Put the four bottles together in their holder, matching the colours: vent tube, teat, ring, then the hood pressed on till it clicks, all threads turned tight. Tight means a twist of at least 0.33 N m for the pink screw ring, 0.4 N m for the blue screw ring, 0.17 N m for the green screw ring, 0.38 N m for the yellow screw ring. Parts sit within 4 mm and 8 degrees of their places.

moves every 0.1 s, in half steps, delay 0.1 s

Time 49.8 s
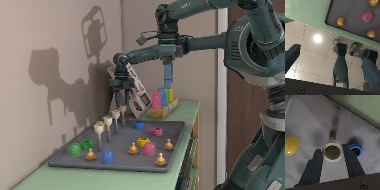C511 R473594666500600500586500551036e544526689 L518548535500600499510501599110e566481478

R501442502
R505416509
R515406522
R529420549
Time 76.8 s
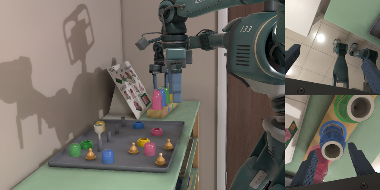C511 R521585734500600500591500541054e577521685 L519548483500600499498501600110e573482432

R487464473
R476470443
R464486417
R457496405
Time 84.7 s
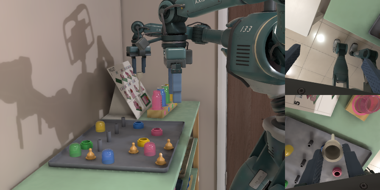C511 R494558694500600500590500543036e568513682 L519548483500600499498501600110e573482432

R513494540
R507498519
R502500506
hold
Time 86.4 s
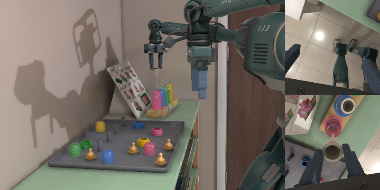C511 R514557715500600500590500543036e586513694 L536549494500600499498501600110e591482444

hold
hold
R499526503
R500556504
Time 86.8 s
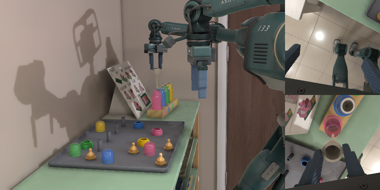C511 R515557715500600500590500543036e586513694 L536548494500600499498501600110e590482444

R500582504
R498592501
R500584500
R500572500
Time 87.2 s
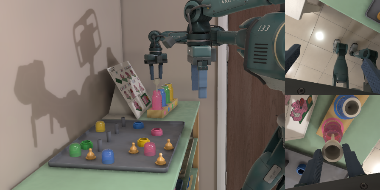C511 R515573715501600500590500543036e586517694 L536548494500600499498501600110e591482444

R500552500
R500534500
R500516500
hold
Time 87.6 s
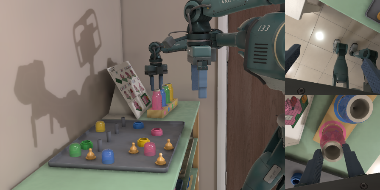C511 R515585715501600500590500543036e586520694 L536548494500600499498501600110e591482444

hold
R500502500500500500518
hold
hold
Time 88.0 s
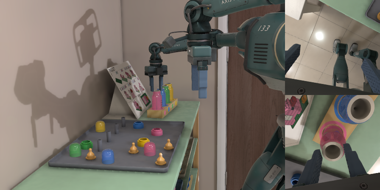C511 R515586715500600500590500543044e586521694 L536548494500600499498501600110e591482444

hold
R501498497500500500491
R500478489500498500500
R498458473500496500500
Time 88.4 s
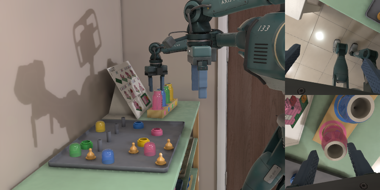C511 R515585715501600500590499543048e586520694 L536548494500600499498501600110e591482444

R497466437501492502500
R498490405500490500500
R497504392500488500500
R496512390500486500500
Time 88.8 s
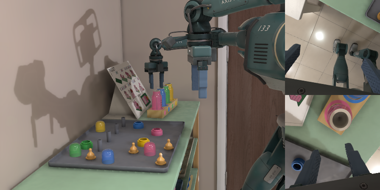C511 R515580699500600500588500548045e589519695 L536548494500600499498501600110e591482444

R496516390498486501500e488496496 Le500500500
R496516388497488499500
R496516388499488498500
R496518388500486500500
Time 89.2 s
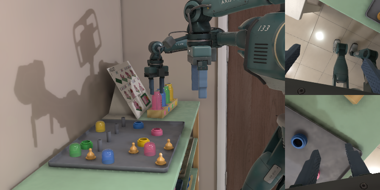C511 R514583675500600500582500557045e587519694 L536548494500600499498501600110e591482444

R496518390498486501500
R497516392498488501500
R496516390500488500500
R496516390500488500500e442500467
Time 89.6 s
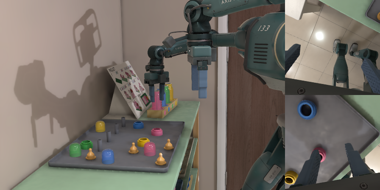C511 R514587651500600500576500565045e579520690 L536548494500600499498501600110e591482444

R496516390500488500500
R496516390500486500500
R498518389498486501500
R497516392498488501500
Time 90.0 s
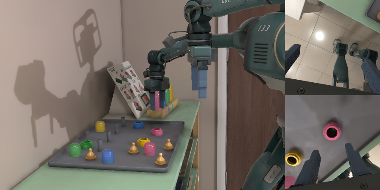C511 R513590627500600501569499572045e565521682 L536548494500600499498501600110e591481444

R496516390500488500500
R496516390500486500500
R497516392500486500500e446506427
R497518392500488500500
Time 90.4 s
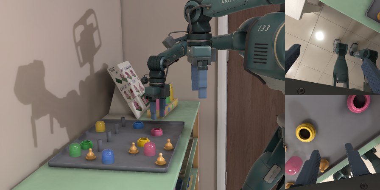C511 R513594602500600500562500579045e552525668 L536548494500600499498501600110e591481444

R495516393498488501500
R497516392498486501500
R497516392500488500500
R497516392500488500500
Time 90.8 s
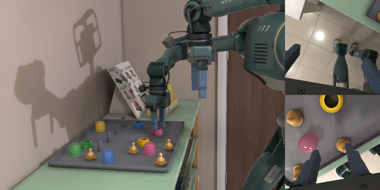C511 R512598579500600500554500584045e542527649 L536548494500600499498501600110e591481444

R498516389498486501500
R497516392498486501500
R497516398500488500500
R498518411500490500500
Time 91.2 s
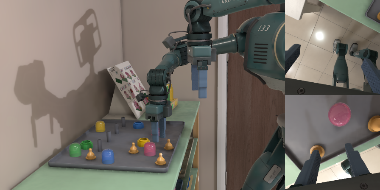C511 R512601555501600500545499589045e538531626 L536548494500600499498501600110e591481444

R499522441499494503500
R497524471499496503500
R498516490
hold
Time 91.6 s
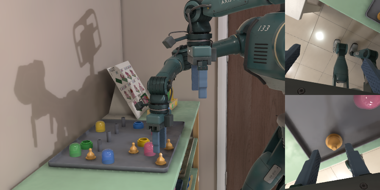C511 R512606543500600500541500591045e539534611 L536548494500600499498501600110e591481444

R500500500
R500500500
R500504500
R501520504
R505538507
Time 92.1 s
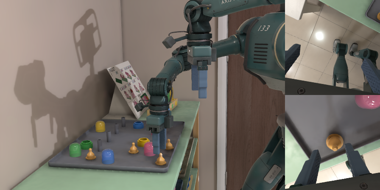C511 R512607543500600500541500591045e539535611 L536548494500600499498501600110e591482444

R505546507
R501542502
R500522500
hold
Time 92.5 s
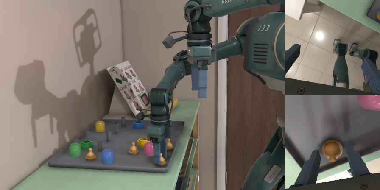C511 R512616544500600500541500591045e541539611 L536548494500600499498501600110e591482444

R500500500
hold
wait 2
R500500500500500500478
hold
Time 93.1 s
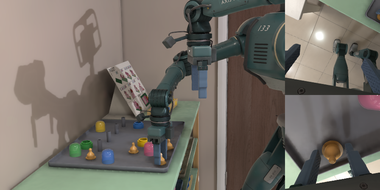C511 R513616544500600500541500591045e541540610 L536548494500600499498501600110e591482444

hold
hold
hold
hold
R500486504500500500496
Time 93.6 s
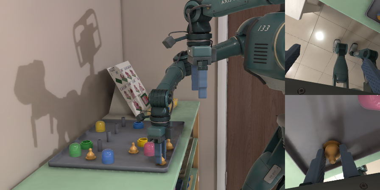C511 R513616544500600500541500591025e541540610 L536548494500600499498501600110e591482444

R500460511
R501442532500504500500
R505440562499506498500
R505446586499508498500
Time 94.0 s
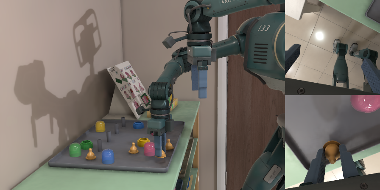C511 R513609547499600500542500591025e539535616 L536548494500600499498501600110e591482444

R506456599500508500500
R505466603502508499500
R506476605501510497500
R507480607499510498500
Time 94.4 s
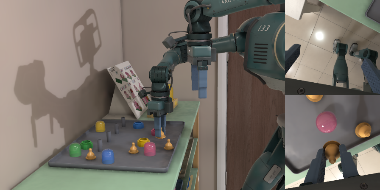C511 R514599568499600500548501588025e539529637 L536548494500600499498501600110e591482444

R508482609500510500500
R507484607502510499500
R505484607502510499500
R505484607500508500500
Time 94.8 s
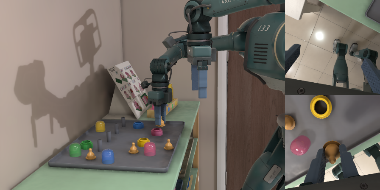C511 R515595592500600500554500584025e546525658 L536548494500600499498501600110e591482444

R507484607500508500500
R507484607501510497500e559480569
R506482605501510497500
R506482605500508500500
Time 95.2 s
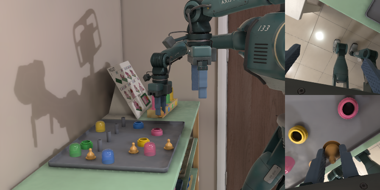C511 R516591615500600500560500580025e559522676 L536548494500600499498501600110e591482444

R505484607500508500500
R507484607502510499500
R506482609502510499500
R507484607500510500500
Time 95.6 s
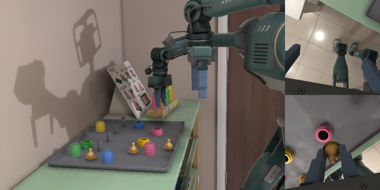C511 R517587639500600500565500576025e573520687 L536548494500600499498501600110e591482444

R507484607500510500500
R507482607502510499500
R506482605502508499500
R504484606500508500500
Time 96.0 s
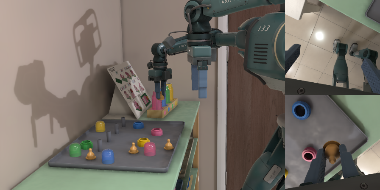C511 R518583662500600500571500571025e586519694 L536548494500600499498501600110e591482444

R505484607500510500500
R508484609500510500500
R507484607502510499500
R507482607502510499500e513492506
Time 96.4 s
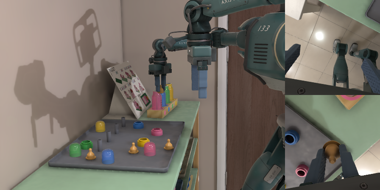C511 R519580686500600499575500566025e593519696 L536548494500600499498501600110e591482444

R507484607503510501500e505492502
R506486609501510502500e496496500
R506488609500510500500e483498496
R505486601502508499500e473498491
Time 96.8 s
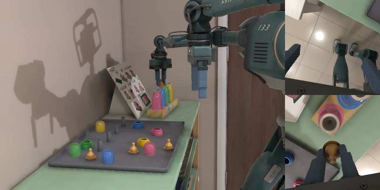C511 R520576710500600499580500560025e594518697 L536548494500600499498501600110e590481444

R506488594502508499500e465498488
R504490578502506499500e463498487
R502492555503504501500e468496489
R500496532
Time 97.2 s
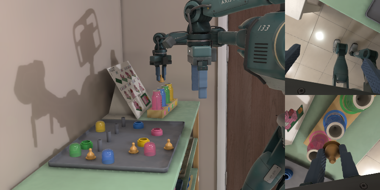C511 R521573730500600499584500555025e587518694 L536548494500600499498501600110e591481444

R501498513500502500500
hold
hold
hold
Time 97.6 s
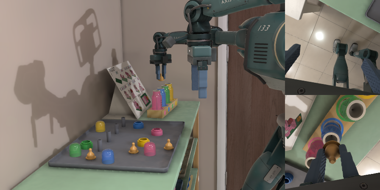C511 R522573734500600500584500554025e584517693 L536548494500600499498501600110e591481444

hold
R498518501
R496536500
R496542500
R498540501
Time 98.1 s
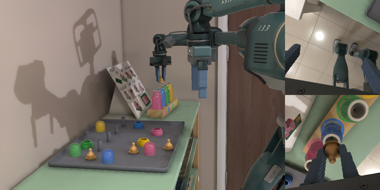C511 R521577734500600500585500553025e583518693 L536548494500600499498501600110e591481444

R500532500
R500522500
R500510500
hold
